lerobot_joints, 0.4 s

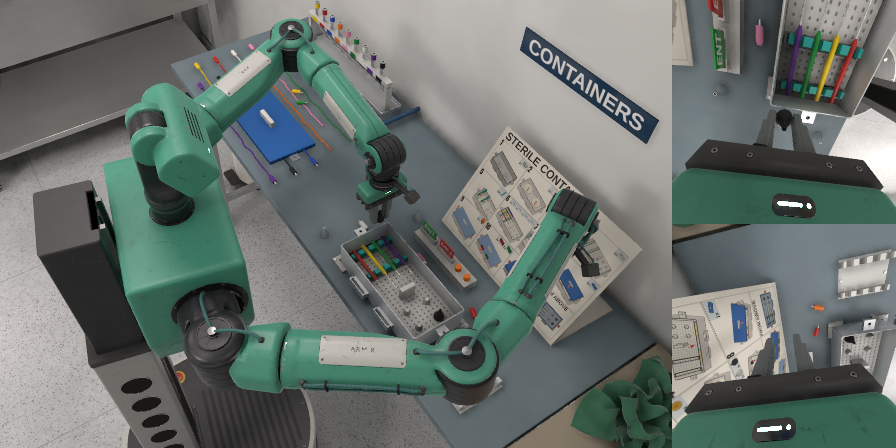R joints 96 29 -89 64 93 -96 -67, 745 -234 185, 0 0 -100, -98 -21 0, 27. L joints 102 32 -104 112 -84 80 -1, 515 98 104, -1 1 -100, -98 -21 0, 24. Torso joints 606. Base. Camera 82 -794 1274, 21 60 -77, 94 -34 0
{"right_j1.pos": 96.2, "right_j2.pos": 29.4, "right_j3.pos": -88.7, "right_j4.pos": 64.3, "right_j5.pos": 92.8, "right_j6.pos": -95.9, "right_j7.pos": -66.9, "right_grip.pos": 24, "left_j1.pos": 101.7, "left_j2.pos": 32.4, "left_j3.pos": -104.1, "left_j4.pos": 111.6, "left_j5.pos": -83.6, "left_j6.pos": 79.5, "left_j7.pos": -0.5, "left_grip.pos": 21, "t1.pos": 606.2, "forward.pos": 0.0, "left.pos": 0.0, "turn_left.pos": 0.0}

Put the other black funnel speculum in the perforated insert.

{"right_j1.pos": 96.3, "right_j2.pos": 29.4, "right_j3.pos": -88.7, "right_j4.pos": 64.3, "right_j5.pos": 92.8, "right_j6.pos": -95.9, "right_j7.pos": -66.9, "right_grip.pos": 24, "left_j1.pos": 100.0, "left_j2.pos": 18.5, "left_j3.pos": -101.5, "left_j4.pos": 104.5, "left_j5.pos": -82.8, "left_j6.pos": 79.7, "left_j7.pos": 6.4, "left_grip.pos": 0, "t1.pos": 606.1, "forward.pos": 0.0, "left.pos": -0.2, "turn_left.pos": 0.0}
